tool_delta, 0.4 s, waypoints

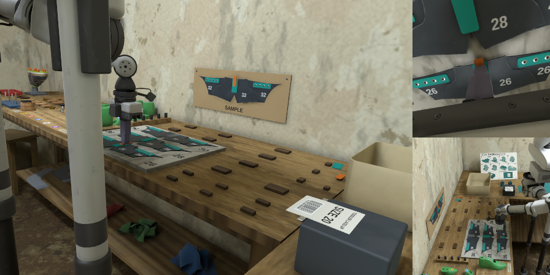R -238 248 904, 0 100 0, 75 1 -67, 0. Base. Camera 280, 1 24 97, 100 -6 0

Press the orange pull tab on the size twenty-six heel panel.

R509511473499500496500 B500500500
